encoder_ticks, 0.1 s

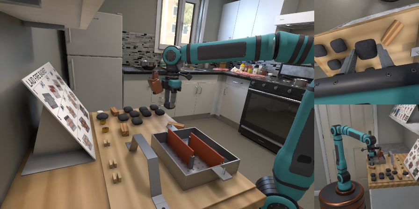R joints 36 -7 106 1 81 -48, 484 -308 107, 0 1 -100, -20 98 1, 47. Camera 716 420 355, -22 -92 -32, -98 20 7
2461,1971,3253,2055,2972,1503,47

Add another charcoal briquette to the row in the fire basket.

2410,1924,3278,2102,3039,1544,45
